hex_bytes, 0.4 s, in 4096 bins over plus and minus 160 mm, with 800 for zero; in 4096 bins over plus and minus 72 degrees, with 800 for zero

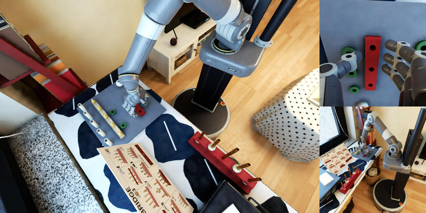R -159 764 436, -1 100 -1, -75 -2 -67, 44, tips 0 -35 176, 30 33 178, 0 33 178, -30 33 178. Base. Camera 831, -4 87 50, 100 4 0

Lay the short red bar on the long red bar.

7FC7F7985800800807C5F8008448008007BF8018007A77FB8007A8801800800800
